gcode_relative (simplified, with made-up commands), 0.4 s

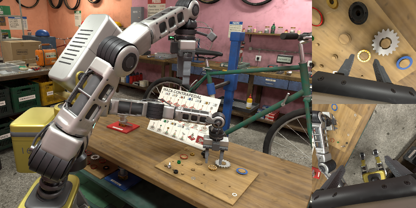R 403 26 497, 0 0 -100, 0 -100 0, 110. L 614 238 54, 0 0 -100, 97 -25 0, 53. Base. Camera 257 -782 661, 7 95 -31, 100 -6 3

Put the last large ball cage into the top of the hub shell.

T2 G91 G1 X-0.2 Y0.2 Z-8.3 A-0.4 B-0.3 C0.5 S52.6
